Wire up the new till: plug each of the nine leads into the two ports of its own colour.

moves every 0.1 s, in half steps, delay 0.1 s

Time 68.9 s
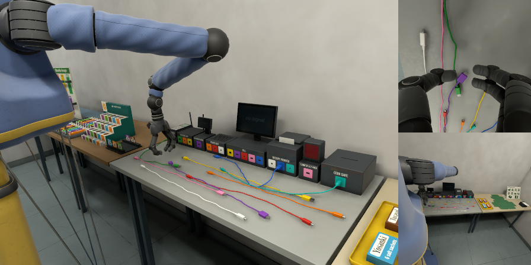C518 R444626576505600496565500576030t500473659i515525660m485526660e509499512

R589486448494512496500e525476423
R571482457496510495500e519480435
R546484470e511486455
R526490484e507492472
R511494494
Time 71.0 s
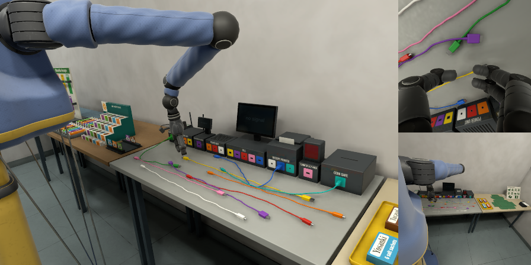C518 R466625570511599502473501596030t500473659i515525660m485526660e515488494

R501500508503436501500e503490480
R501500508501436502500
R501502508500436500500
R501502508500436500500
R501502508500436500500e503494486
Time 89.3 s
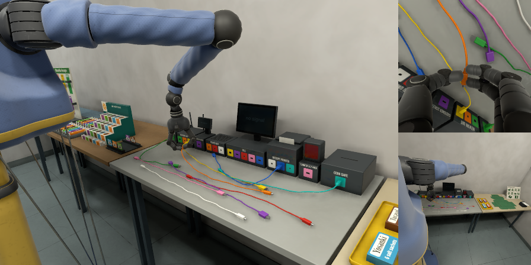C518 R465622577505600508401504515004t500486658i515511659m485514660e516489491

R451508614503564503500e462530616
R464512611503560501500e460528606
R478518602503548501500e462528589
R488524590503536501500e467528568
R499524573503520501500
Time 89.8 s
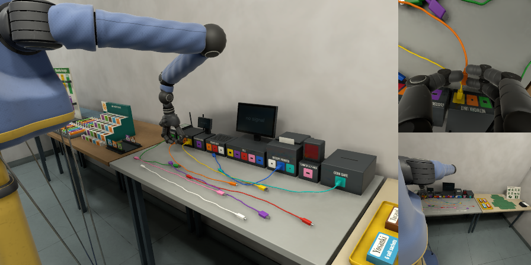C518 R454625606506600505423501564004t500486658i515511659m485514660e506496521

R504522556502510499500
R505518537
R501510521502500499500
R499502509
R497498503
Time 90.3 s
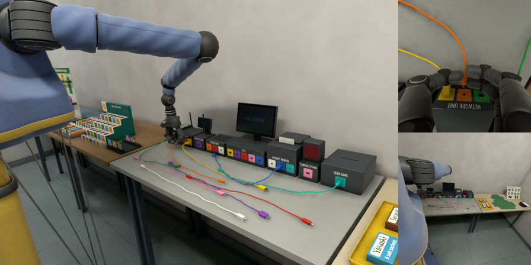C518 R455631619506600505430500571004t500486658i515511659m485514660e501500531

hold
hold
R505498509494498496500
R515498518488494492500
R517498523488494492500
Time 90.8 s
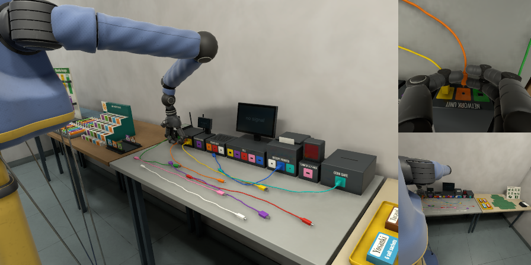C518 R456631621507600503429503570004t500486658i515511659m485514660e500501533

R516500520493496494500
R513498512
R510496509499500498500
R507498508
R508498510
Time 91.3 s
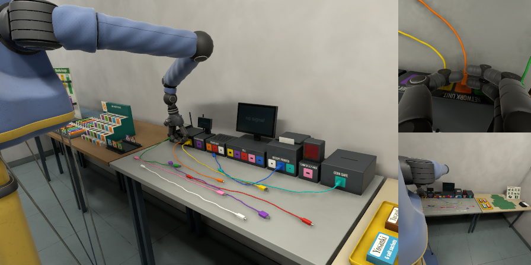C518 R460631625511599499427509568003t500486658i515511659m485514660e496500540

R511498513
R512498515
R511498513
R508498510
R507498508
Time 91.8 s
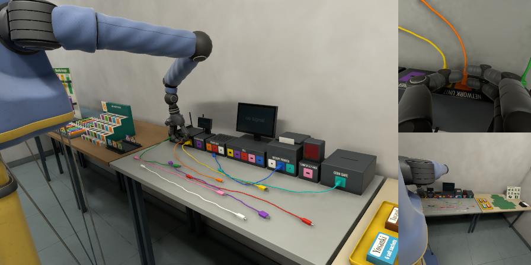C518 R461631626511599498427509568004t500486658i515511659m485514660e495500541

R505498507
R501498504
R497498499
Re502494499
hold
hold
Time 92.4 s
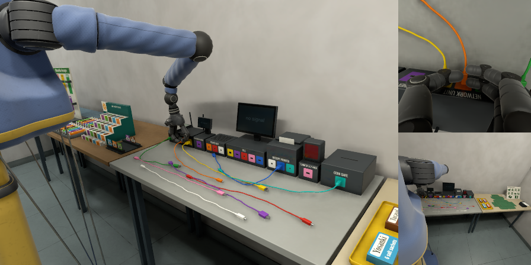C518 R461631626511599499427509568004t500486658i515511659m485514660e495499541

Rm500482490
Rt500513491i500490494m500487493
R497496499t500502497i500500498m500498497
Rt500494501i500508501m500505500
Rt500493501i500509501m500506499
Rt500492502m500506500
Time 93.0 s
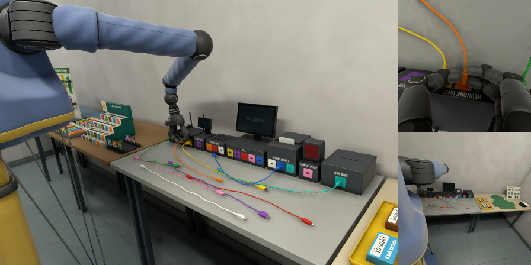C518 R461631626511599499427509568010t500484658i515515659m485516660e495498541

Rt500494501m500503500
Rt500495501i500501500
R499498498m500499500
R497490497
R495480493500498500500
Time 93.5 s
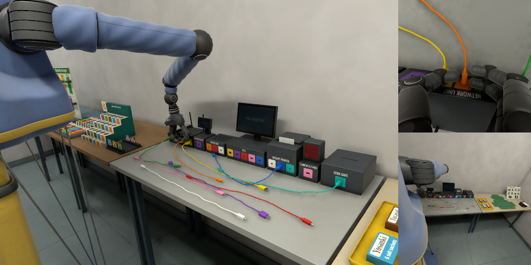C518 R461631626511599499427509568020t500478658i515520660m485520660e495498541

R485468478500490500500t500500501
R474462458503482501500t500502500
R465468434503466503500t500503500
R462478414503452503500
R464486402501442504500e540486423
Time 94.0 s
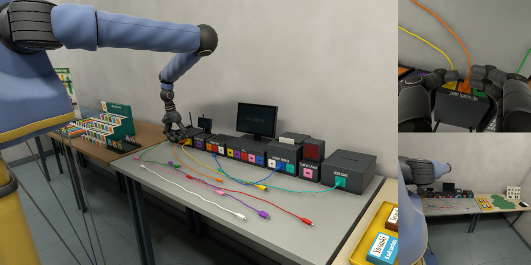C518 R456624615510599503416507554019t500478659i515520660m485519660e500494533

R470492396502438506500e539486415
R478498393502436506500e541486404
R485502390500436506500
R491508395500438506500
R494516402500444506500
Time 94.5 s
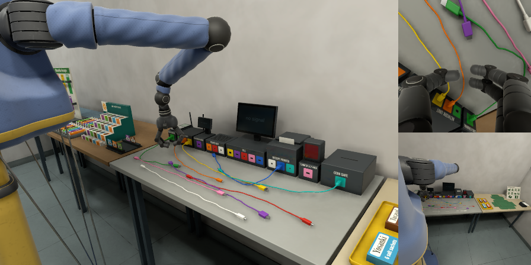C518 R450623589503600509400503501018t500479659i515520660m485519660e510490511

R495524417500458504500
R494528432499474503500e513508442
R495524451499488503500e505508462
R496514472e503508473
R495504487500498500500
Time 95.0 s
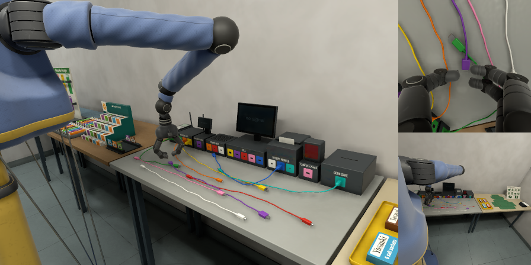C518 R449630571498600509404500474018t500479659i515520660m485519660e515492494

hold
hold
hold
R495504510486500497500t500494500i500506500m500506500
R493512522474500493500
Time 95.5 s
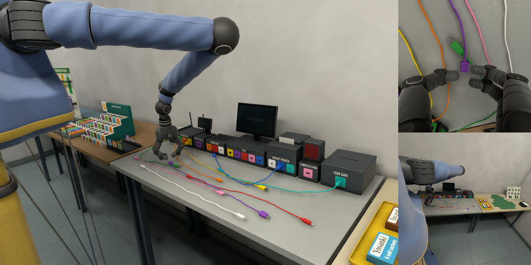C518 R449630569498600508404500473019t500479659i515520660m485520660e515493492

R491524527471500491500
R492532520478500493500
R496532506488500496500
R499526492
R504514475
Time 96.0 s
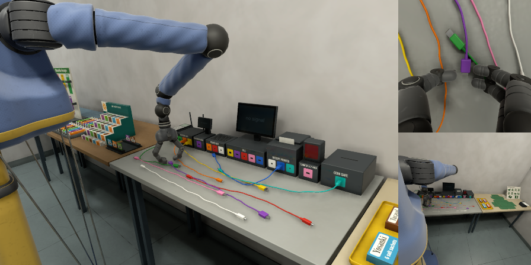C518 R448638573502599490404500473030t500473659i515526660m485525660e509496514

R507504467502500499500
R506500470507500502500
R502502478510500503500
hold
R499500496
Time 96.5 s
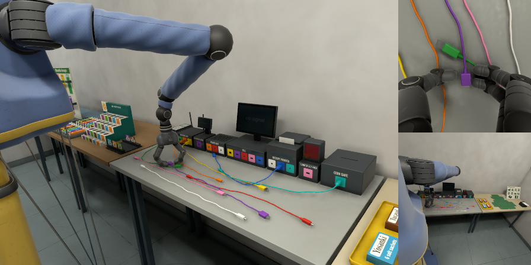C518 R450639567501600495404500473030t500473659i515525659m485525660e511498505

hold
hold
Rt500505500i500497501m500496500
Rt500506500i500496501m500495500
Rt500505500i500496501
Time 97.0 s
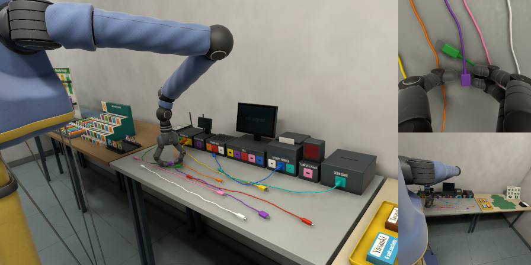C518 R450640567501600495404500473026t500476659i515524659m485523660e512498504

Rt500503499i500496500m500495500
Rt500498499i500496500m500500501
Rt500497500i500496501m500501500
Ri500496501
Ri500496501
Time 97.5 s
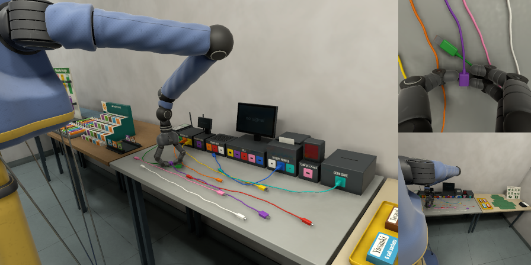C518 R450640567501600495404500473021t500476659i515519660m485521660e512498504

Ri500495501
hold
Ri500495500
Ri500495500
hold
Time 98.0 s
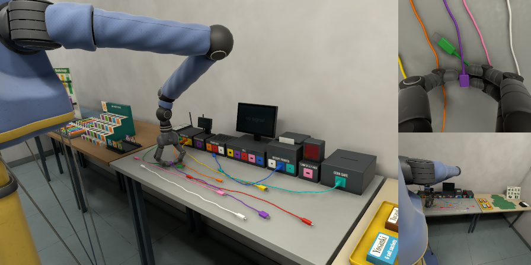C518 R450639567501600495404500473019t500476659i515513660m485522660e512498504

Ri500496501
Ri500496501
Ri500496501
Ri500495500
Ri500495500
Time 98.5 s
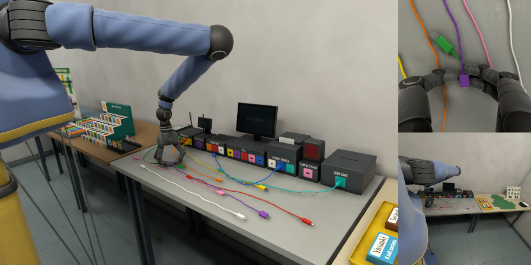C518 R450639567501600495404500473016t500475659i515507660m485522660e512498504

Rt500506498i500498499m500497499
Rt500515494i500493496m500490496
Rt500521489i500488492m500485493
Rt500521488i500485491m500483492
Ri500484490
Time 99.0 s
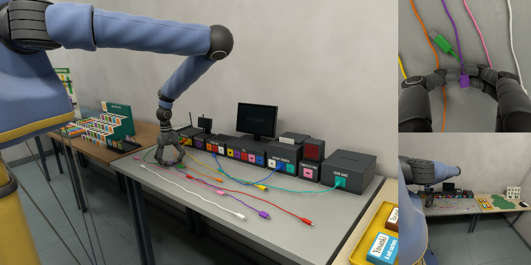C518 R450640567501600495404500473011t500480658i515506659m485520660e512498504

R498492501t500520488
R498484501m500483491e503490497
R500470504500502500500t500520488e505480496
R506458511502508499500e505476492
R515448524502520499500e507468491
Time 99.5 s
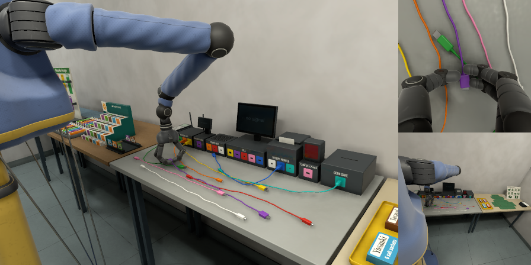C518 R450636567501600495403500474010t500480658i515506660m485520660e512495504

R523446532500534500500
R531450544501548502500t500519489i500484490m500483492
R534464547503558501500t500516492i500487493m500486494
R538478550502562499500t500518490i500486491m500485493
R538490550502564499500t500520489i500484490m500483492
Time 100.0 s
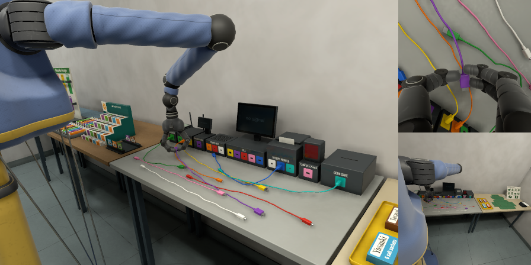C518 R458625577499600497401499513010t500481658i515506660m485520660e513489502

R538498550504564499500t500521488i500483489m500482491e499506503
R540504549504564499500
R540512549504562499500m500481491
R539522547504560499500
R536526544503550497500
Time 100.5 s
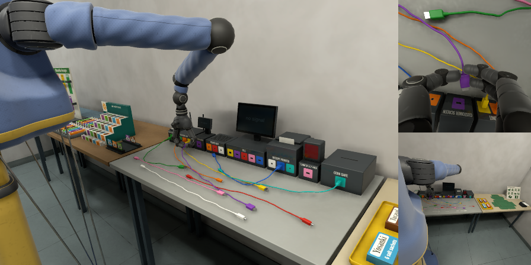C518 R469626590498600500424498564010t500481658i515506660m485520660e513492503

R531526538503536497500
R523518528503520497500
R514508516e496502512
R505502507e498498507
R499498503500500500500
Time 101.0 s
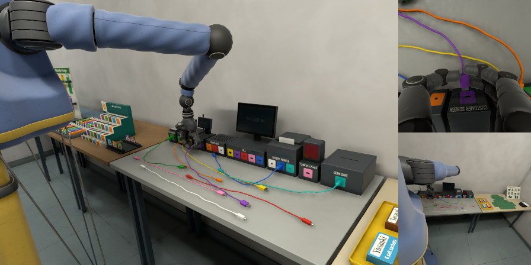C518 R476632598499600501440499580010t500481658i515506660m485520660e511497507

hold
hold
R495492498
R489484493502498499500
R481474484502490499500
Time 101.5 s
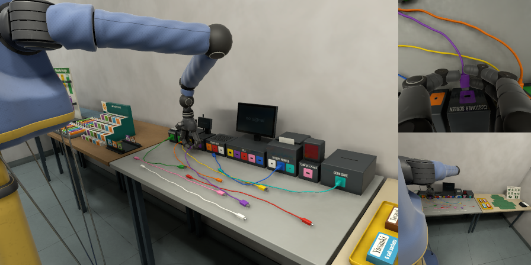C518 R476631598499600501440498580010t500481658i515506660m485520660e511496507

R473468474501480497500
R466472466501464497500
R462478461501452497500
R461488457503442497500e507486478
R461492457503438497500e508486476
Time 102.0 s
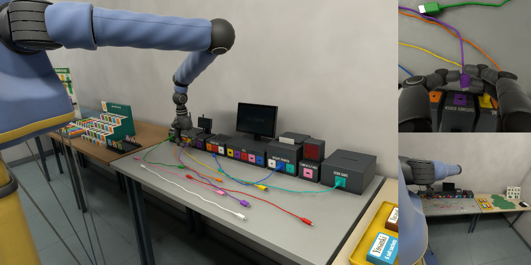C518 R468625590501600503420499560010t500481658i515506660m485520660e513493503

R462494456503438497500e509490471
R464496456503438497500e508496469
R463500458506436498500e508496465
R464504456504436500500e508498463
R464510456504438500500e507504461
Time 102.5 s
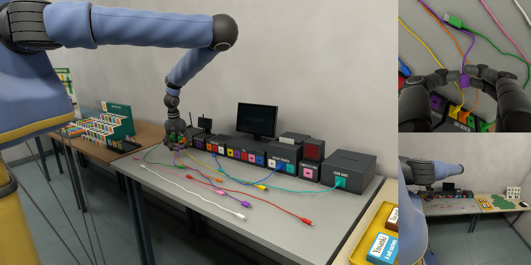C518 R459625579501600508400500507010t500481658i515506660m485520660e515490496

R464518456504440500500e506508464
R467524457504450500500e505510466
R468526461503462501500
R476530470503476501500
R482532481
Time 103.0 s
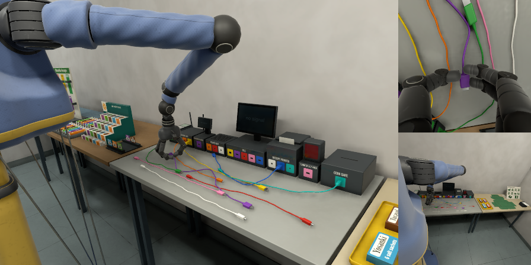C518 R451631569496599510407500463010t500481658i515506660m485520660e516491489

R490532491
R496528495500500500500
R498520501
R497512499
R497504499
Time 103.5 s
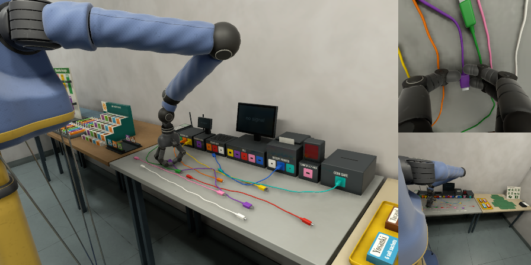C518 R450639567495599511408500461010t500481658i515506660m485520660e515497488

R497500499
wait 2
Rt500518489i500485490m500483491
R497498499t500508495i500499496m500492495
Rt500496500i500514500m500502499
Rt500492501i500518500m500505500
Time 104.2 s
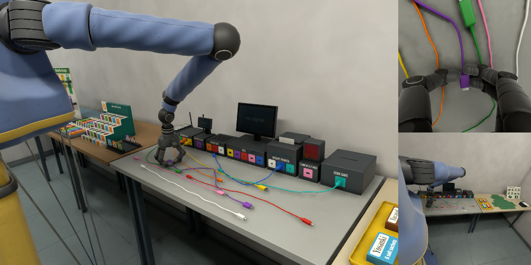C518 R450639567495599511408500461010t500481658i515507660m485520660e515497488

Rt500491501i500519501m500506500
Ri500510501
Rt500498500i500503500m500502500
hold
R497492499t500501500m500499500
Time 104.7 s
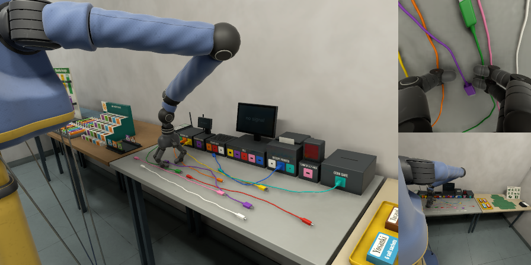C518 R450639567495599511408500461032t500472658i515526660m485526660e515497488

R497484499
R495470504
R491460510497500499500
R488460515497500497500e498478529
R487468518497500497500e495482534
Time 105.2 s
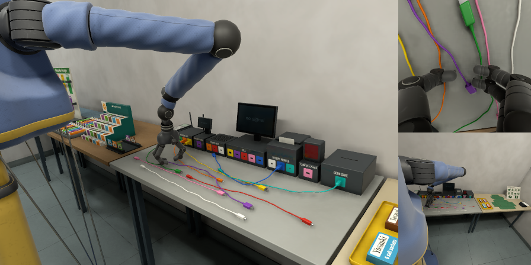C518 R450634568496599510408500461030t500473658i515526660m485525660e515495488

R488480513e499488520
hold
hold
hold
R493498505496492500500
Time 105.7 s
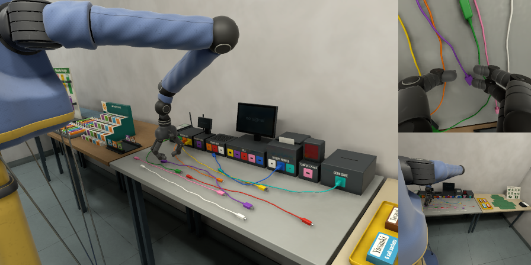C518 R448630570497600509408501461030t500473658i515526660m485525660e515492493

R485496512493480498500
R478496521489464493500
R474496527486452490500
R468496529485448488500
R467496527487450488500e466486604
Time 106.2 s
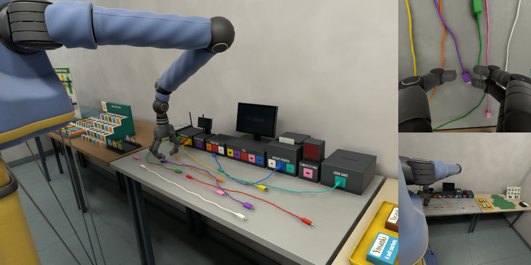C518 R445630574499600502420500441030t500473658i515526660m485525660e512491507

R473496520490462491500
R482496515493476494500
R491498505
R496498501499496498500
hold
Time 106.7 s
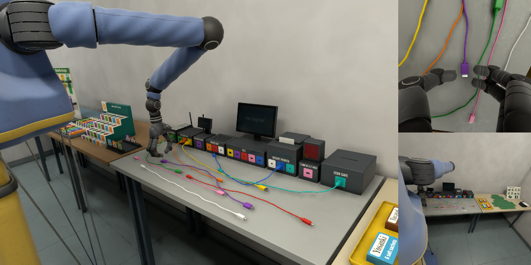C518 R440630578506600495440499420030t500473658i515526660m485525660e506489525

hold
R497504499503498503500
R500512496505496509500
R505524490510494515500
R510532488513492519500
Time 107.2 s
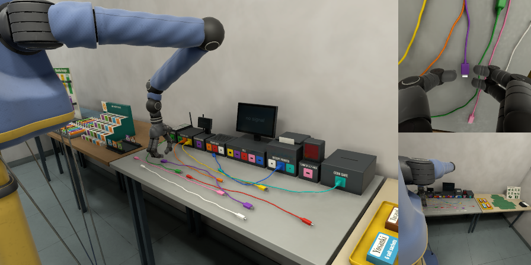C518 R440631578504600496442499419030t500473658i515526660m485525660e507490522

R509534490512492515500
R505530496510496509500
R500520500506498504500
R498510501
R496504500501500502500
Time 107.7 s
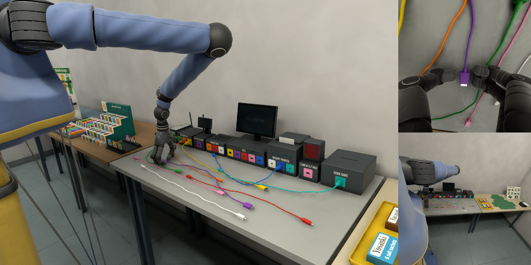C518 R442639577493600504446500416030t500473658i515526660m485525660e511496508

Ri500500501
hold
hold
Rt500505500i500497501m500495500
hold
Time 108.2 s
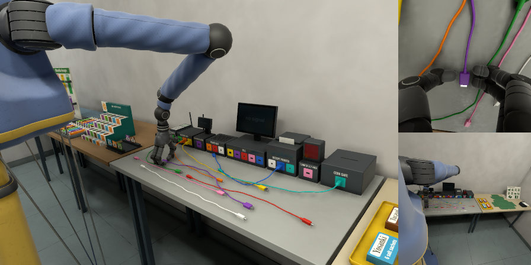C518 R442640577492600505446500416029t500473658i515525659m485525660e511496507

Ri500496501m500495500
Rt500503500i500497501m500495500
Ri500497501m500495500
Rt500499500i500497501m500499500
Rt500498500i500496501m500501500
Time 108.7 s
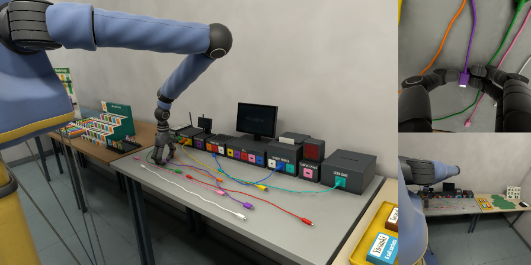C518 R442640577492600505446500416018t500479659i515520659m485518660e511496507

hold
Ri500496501
Ri500496501
hold
Ri500496501
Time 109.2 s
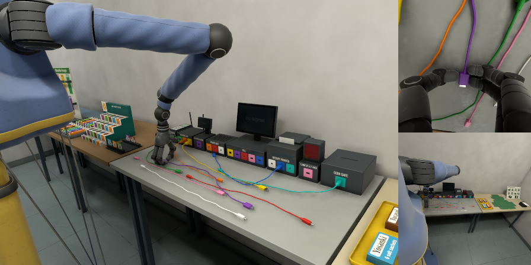C518 R442640577492600505446500416017t500477658i515514659m485519660e511496507

Ri500496501
Ri500496501
Ri500500501
Rt500509497i500497498m500494497
Rt500516492i500491495m500488494
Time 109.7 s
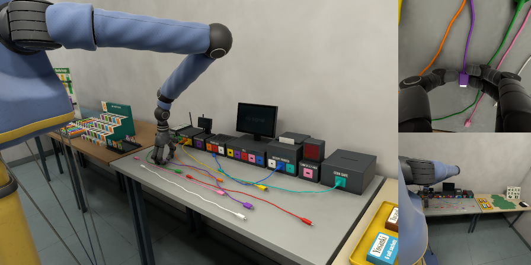C518 R442640577492600505446500416015t500477658i515510659m485519660e511496507

Rt500521488i500485491m500483491
R497494499i500485492
R497488499t500519489m500483492
R500474500500502500500i500485492e503482497
R504462505500506500500t500520489
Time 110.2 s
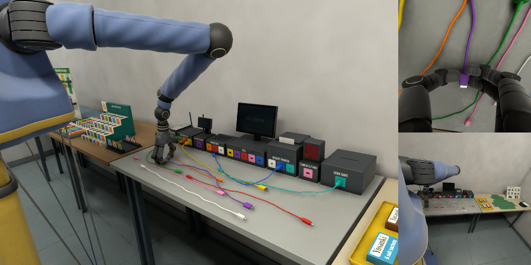C518 R442639577492600505446500416010t500481658i515510659m485518660e511496507

R513452512500518500500
R525448516500534500500t500520488i500484491m500482491
R532452518499550498500
R535458519499560498500e508482480
R536470523500564500500e503490486
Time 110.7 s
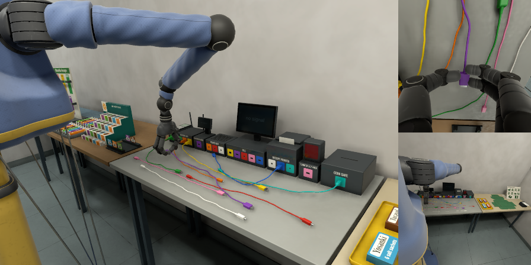C518 R448627580494600507424500434010t500481658i515510659m485518660e513489503

R536480523500566500500e503498486
R535490521500566500500e502504489
R536494523500568500500
R536496523499568498500
R534500524499566498500
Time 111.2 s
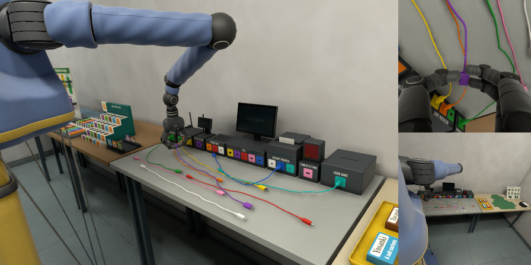C518 R458624586498600509401499489010t500481658i515510659m485518660e514488500

R533500526499566498500
R533506526500566500500e496514508
R533510526502566499500e495514510
R535516525501566497500
R533520526499558498500
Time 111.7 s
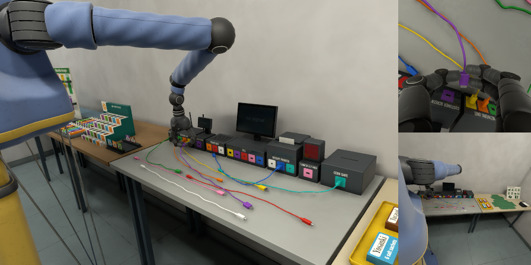C518 R468626593503600508412499547010t500481658i515510659m485518660e513492502

R532522529500546500500
R526518524502530499500
R519512516501516497500
R510504509
R503500503
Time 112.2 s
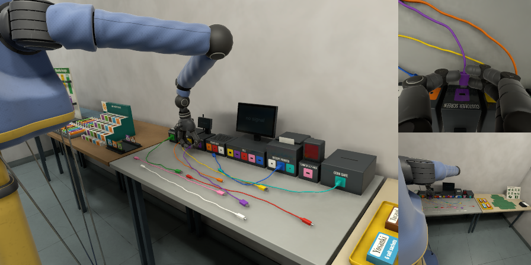C518 R475631599506600506430500571010t500481658i515510659m485518660e511497506

hold
hold
hold
R507500508498500507500
R516502515499498513500
R520500518500498513500e500500500
